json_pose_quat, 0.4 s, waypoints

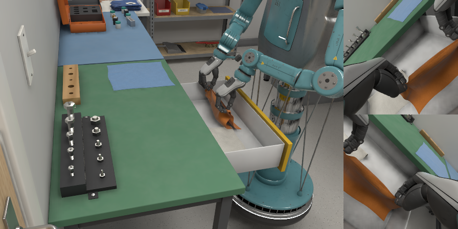R 352 -95 773, -16 0 -99, 99 0 -16, 0, tips 15 42 123, 21 55 125, 4 53 124. L 353 91 773, -15 0 -99, -99 0 15, 0, tips 15 -40 123, 21 -54 124, 5 -56 124. Base. Camera 870 1096 1430, -24 -81 -53, -97 26 4
{"right": {"position": [0.352, -0.095, 0.773], "rotation": [0.056, -0.705, -0.705, 0.055], "gripper": 0.000, "thumb": [0.015, 0.042, 0.123], "index": [0.021, 0.055, 0.125], "middle": [0.004, 0.053, 0.124]}, "left": {"position": [0.353, 0.091, 0.773], "rotation": [0.053, 0.706, -0.704, -0.054], "gripper": 0.000, "thumb": [0.015, -0.040, 0.123], "index": [0.021, -0.054, 0.124], "middle": [0.005, -0.056, 0.124]}, "base": [0.000, 0.000, 0.000]}

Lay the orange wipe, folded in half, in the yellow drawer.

{"right": {"position": [0.361, -0.096, 0.767], "rotation": [0.050, -0.705, -0.706, 0.049], "thumb": [0.016, 0.049, 0.120], "index": [0.021, 0.047, 0.122], "middle": [0.004, 0.052, 0.123]}, "left": {"position": [0.361, 0.091, 0.766], "rotation": [0.050, 0.706, -0.705, -0.047], "thumb": [0.016, -0.047, 0.120], "index": [0.021, -0.049, 0.122], "middle": [0.005, -0.055, 0.123]}}
